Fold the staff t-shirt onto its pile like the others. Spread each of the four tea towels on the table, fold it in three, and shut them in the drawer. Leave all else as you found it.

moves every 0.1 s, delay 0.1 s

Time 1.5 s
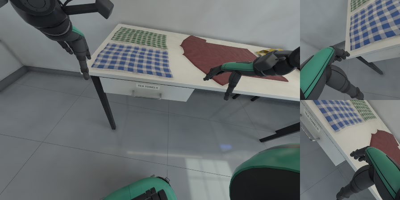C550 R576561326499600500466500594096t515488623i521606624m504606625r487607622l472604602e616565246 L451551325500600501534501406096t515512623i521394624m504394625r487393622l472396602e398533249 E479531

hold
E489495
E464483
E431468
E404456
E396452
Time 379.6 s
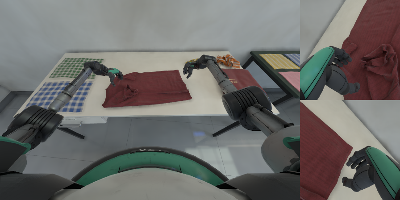C555 R568631398500600500478500598030t515524624i521569625m504570625r488570621l472572609e574567292 L439630379500600501447500415060t515491624i521415625m504416625r488415621l472413609e409575278 E500554

hold
hold
hold
B502500500
B507500500
B515499501
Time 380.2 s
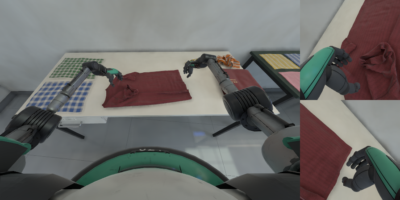C555 R568630398500600500478500598030t515524624i521569625m504570625r488570621l472572609e574567293 L438630379500600501445501416060t515491624i521415625m504416625r488415621l472413609e409575278 E500554

B523498502
L500502503499500500500 B529497502
B534497502
B536497502
L500500500 B536497503
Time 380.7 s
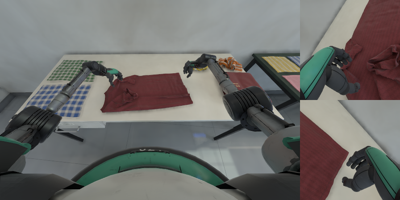C555 R568630398500600500478500598030t515524624i521569625m504570625r488570621l472572609e574567292 L438630379500600500445500416060t515491624i521415625m504416625r488415621l472413609e409575277 E500554

B534497503
B532498502
B527498501
B520498501
B512499501
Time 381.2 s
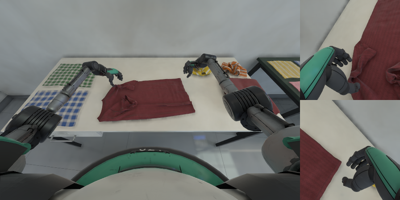C556 R568631397500600500478500598030t515524624i521569625m504570625r488570621l472572609e574567292 L438630379500600500445500416060t515491624i521415625m504416625r488415621l472413609e409575277 E500554

hold
hold
hold
hold
hold
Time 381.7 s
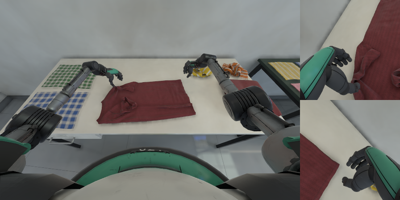C555 R568630398500600500478500598030t515524624i521569625m504570625r488570621l472572609e575567293 L438630379500600500445500416060t515491624i521415625m504416625r488415621l472413609e409575278 E500554

hold
R500499500 L500499500
Re503505499 Le498503500
Re505511498 L500498499e496507500
Re507517498 Le495512500
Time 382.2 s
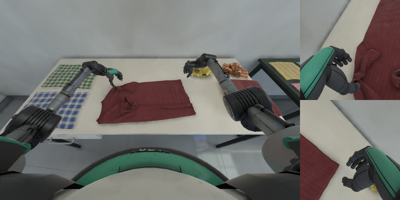C556 R568629398500600500478500598030t515524624i521569625m504570625r488570621l472572609e575568292 L438629379500600500445500416060t515491624i521415625m504416625r488415621l472413609e408575277 E500554

Re508519498 L500498501e494514501
R500499500e509521498 Le493515501
Re510522499 Le492516502
Re509523500 Le492518502
Re509523501 Le493519503
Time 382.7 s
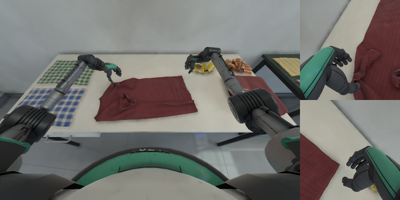C557 R568620395500600500478500598030t515524624i521569625m504570625r488570621l472572609e580569288 L438620377500600500445500416060t515491624i521415625m504416625r488415621l472413609e405574276 E500554

R499498500e508522501 L500499500e493518503
R500499500e507519502 Le494516503
Re506517502 Le495514503
Re505514502 L500499500e496512503
R500500499e504511502 Le497510502
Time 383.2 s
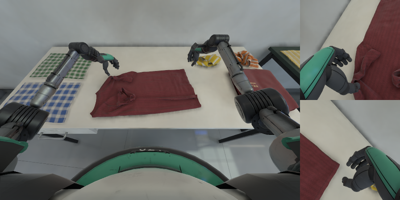C559 R568609392500600500478500598030t515524624i521569625m504570625r488570621l472572609e583568286 L438608374500600500445500416060t515491624i521415625m504416625r488415621l472413609e402571274 E500554

R500500500e502507501 L500500500
Re501503501
hold
hold
hold
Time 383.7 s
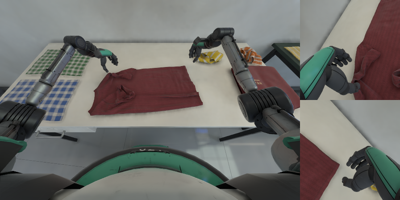C559 R568605391500600500478500598030t515524624i521569625m504570625r488570621l472572609e584567285 L438605373500600500445500416060t515491624i521415625m504416625r488415621l472413609e401569274 E500554

hold
R498501502 L503501504500498500500t500495500i500505500m500505500r500505500l500504500
R497502505500501500500 L506502510500496500500t500489500i500510500m500510500r500510500l500510500
R495503511501503500500 L510504519501492500500t500495500i500502500m500501500r500506500l500506500
R494507515502504500500 L513508526502488499500t501485498i500507499m500503499r500505500l500505500
R492511517502505500500 L515512529502484499500t500498500i500504500m500504500r500503500
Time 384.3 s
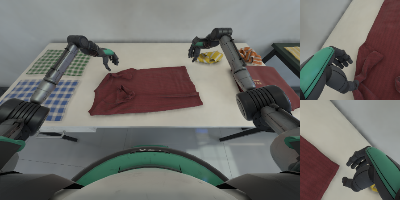C559 R566607394500600501481499598030t515524624i521569625m504570625r488570621l472572609e581565288 L441606378500600501452501412047t515483624i521421625m504421625r488423622l472421609e407570278 E500554

R492516517502505500500 L515517528502483500500t500498500m500505500r500504500l500504500
R492520515503505500500 L514520523503482500500t499502501i500503501m500504501
R494523513503505500500 L512523517503484500500t500490498i500505499m500502499
R495528510 L508527512502489500500t500499500i500501500m500502500
R495531508 L505528508t500502500
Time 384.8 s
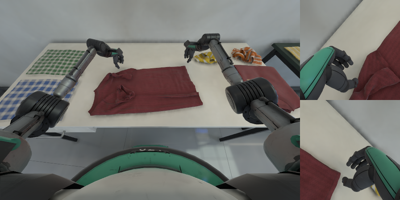C559 R562616402500600504489496599030t515524624i521569625m504570625r488570621l472572609e572563293 L448616390501600504479504402031t515474623i521429625m504427625r488427622l472425609e418571284 E500554

R497528505 L503523504
R498518503 L502516501
R499508501 L501508500
hold
hold
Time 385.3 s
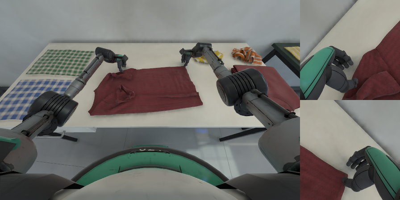C559 R561626404500600504489496599030t515524624i521569625m504570625r488570621l472572609e566559296 L449625392501600505481505402036t515479624i521428625m504428625r488427622l472425609e422572284 E500554

hold
hold
hold
R500500499
hold
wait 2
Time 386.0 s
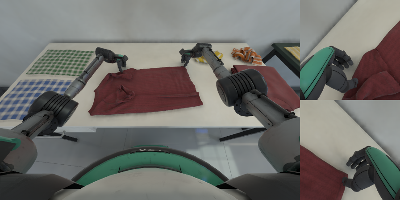C559 R561626404500600505489495599030t515524624i521569625m504570625r488570621l472572609e566560296 L449625392501600505481505402036t515479624i521428625m504428625r488427622l472425609e421572284 E500554

R500501499 L500501499
R500503498 L500503499
R500506497 L500506498
R500508497 L500509498
R500509497 L500510497
R499509497 L499509497
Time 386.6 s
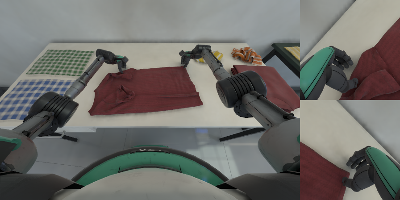C559 R561629403500600505489495599030t515524624i521569625m504570625r488570621l472572609e566561295 L449628391501600505481505402036t515479624i521428625m504428625r488427622l472425609e422573284 E500554

R499507498 L499507497
R499505498 L499506498
Lt500501501
L500506499t500502501
Lt500503501
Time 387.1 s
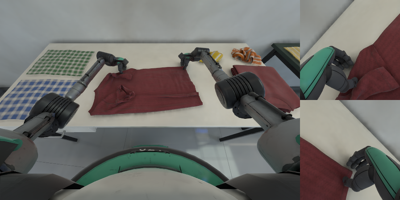C559 R561631402500600505489495599029t514526624i521569625m504570625r488570621l472572609e566562295 L449629391501600505481505402034t515477624i521428625m504428625r488427622l472425609e422574284 E500554

Rt501498501 Lt500503501
Rt501500501i500498500m500498500r500498500l500497500 Lt501500501i500503500m500503500r500503500l500502500
Rt501503500i500496500m500496500r500495500l500495500 Lt500497501i500505500m500505500r500505500l500504500
Rt501504500i500496500m500496500l500495500 Lm500505500l500504500
Rt501504500i500495500m500496500r500495500l500495500 Lt500496500i500505500m500505500r500505500l500505500
Ri500495500m500496500r500495500l500495500 L499507500t501495500i500505500m500505500r500505500l500505500
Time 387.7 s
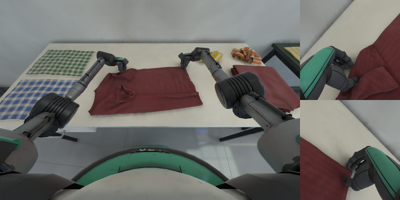C559 R561631402500600505489495599023t515528624i521565625m504566625r488566621l472567609e566562296 L449629391501600505481505402028t514475625i521432625m504433625r488431622l472429609e422574284 E500554

Rt500504500i500495500m500496500r500495500l500496500 Lt501494500i500505500m500505500r500505500l500505500
Ri500495500m500496500r500495500l500496500 Lt501497500i500505500m500505500r500505500l500506500
Rt500504500i500495500m500496500r500495500l500496500 Lt501500500i500505500m500505500r500505500l500506500
Rt500504500i500495500m500496500r500495500l500496500 Li500505500m500505500r500505500l500506500
Rt500504500i500495500m500496500r500495500l500496500 Li500505500m500506500r500505500l500506500
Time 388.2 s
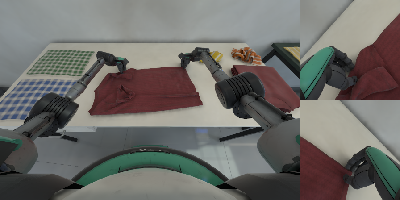C559 R561631402500600505489495599013t515532624i521558625m504560625r488559622l472561609e566562296 L449629391501600505481505402018t515473625i521439625m504440626r488439622l472437609e422574284 E500554

R501503501t500505500i500495500m500496500r500495500l500496500 Li500505500m500506500r500505500l500506500
Rt500505500i500494500m500495500r500495500l500495500 Li500506500m500506500r500505500l501506500
Rt500505500i500494499m500495500r500495500l500495500 Li500506500m500506500r500505500l501506500
Rt500506500i500493498m500495500r500495500l501495500 Li500506500m500506500r500505500l500506500
Rt500507499m500495500r500496500l501495500 Li500507499m500505500r500505500l500505500
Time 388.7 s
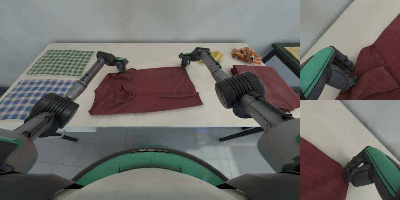C559 R561631402500600505489495599002t515536625i521551626m504553625r488550622l472553609e566561296 L449629391501600505481505402010t515474625i521447626m504450626r488447622l472447610e422574284 E500554

Rt500503499m500494500 Lt501483497i499508497m501504498r500505500
Rt501506498i499499499m500498499 Lt503470490i498513494m501506495
Rt502519494i499492497m500496497 Lt505461484i498516492m501509494
Rt504532487i498486494m500494496 Li499517492
Rt505539480i498480490m501491494 Lt505467485
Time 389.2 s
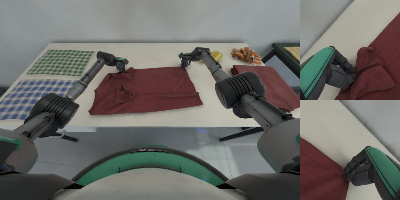C559 R561631402500600505489495599000t515537625i521551626m504551625r488547622l473549609e566561296 L449629391501600505481505402000t514465624i519452625m505454624r488453622l472451610e422574284 E500554

Ri498479490m501491495 Lt505467484i498519490m500509495
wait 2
Lt505467484
Rt506536481 L500505500
R500500500500500500500 L500502500
R501496499501500501500 L500498499501500499500
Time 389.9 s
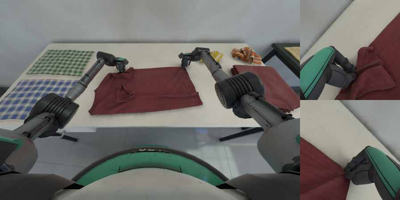C559 R561631402500600505489495599000t514540624i521552626m503550625r488547622l473549609e566562296 L449629391501600505481505402000t515464623i522453625m505453625r488453622l472451610e422574284 E500554

R501489497502500501500 L500490498503500499500
R501481494504500500500 L500482495504500499500
R500475490505500500500 L500476492505500499500
R501474487505500501500 L500475488505500499500
R501475485505500501500 L501475486505499499500
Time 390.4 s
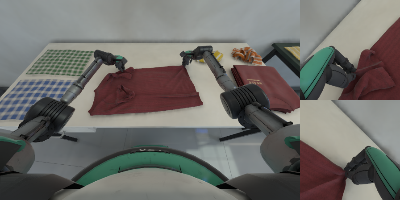C559 R561624400499600510489490599000t514541624i521552626m503551625r488547622l473549609e573569288 L449623389502600510481510402000t515464623i522453625m505453625r488453622l472451610e417576279 E500554

R501478482505500501500 L501477483505497499500
R501480479505500501500 L502480479505497499500e482505481
R502482475505500501500 L503482475505497499500
R502486473505499501500 L503485474505497499500
R502490472505499501500 L503489473505496499500
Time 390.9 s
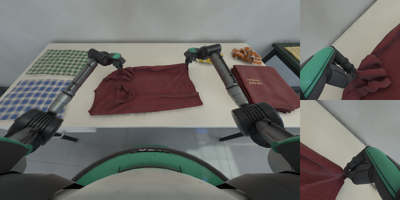C559 R562613391498598519490481598000t514542624i521552626m503551625r488547622l473549609e584577276 L450612380503598519485520403000t515464623i522453625m505453625r488453622l472451610e408579270 E500554

R502493472505500500500e521508470 L503493472505497499500
R503495471505500500500e520507469 L502495471505497500500
R502498470505500501500 L503498470505497500500
R502501471505500501500 L503501471505496500500
R502504473505499501500 L503504473505496499500
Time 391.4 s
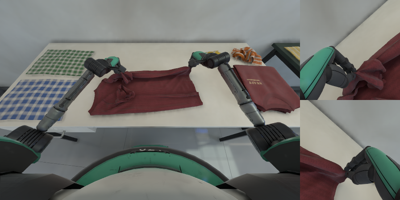C559 R564609375497595530490470595000t514542624i521552626m503551625r488547622l473549609e595582257 L451608364502595530491530405000t515464623i522453625m505453625r488453622l472451610e402584254 E500554

R502505478505499501500 L502505478505497499500
R501505485 L501504484503498500500
R501503491502500500500 L501503490502499500500
R501502496
hold
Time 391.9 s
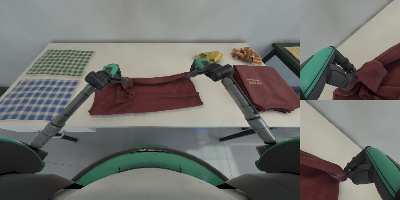C559 R565611367496593536490464593000t514542624i521552626m503551625r488547622l473549609e598584248 L452609355502593536496536407000t515464623i522453625m505453625r488453622l472451610e401586246 E500554

hold
L500501500
hold
hold
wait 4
R500501497 L500501497
